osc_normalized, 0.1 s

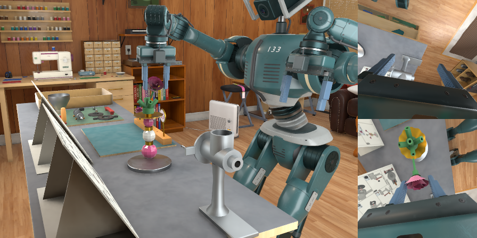R 529 -34 304, 0 -9 -100, -98 19 -1, 55. L 289 330 289, 20 0 -98, 0 100 0, 110. Base. Camera 1013 921 467, -50 -83 -25, -86 51 0

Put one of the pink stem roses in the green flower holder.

[-0.009, -0.018, -0.008, 0.000, 0.000, 0.000, 0.19, 0.000, 0.000, 0.000, 0.000, 0.000, 0.000, -1.00, 0.000, 0.000, 0.000]
